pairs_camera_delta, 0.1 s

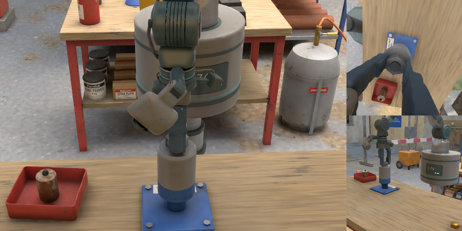R 8 57 916, 1 85 53, -1 53 -85, 39. Camera 721, 0 -85 -53

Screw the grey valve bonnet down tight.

position x=-4 y=+0 z=+0 rotation rx=+0.0 ry=+7.3 rz=+5.1 grip=-10
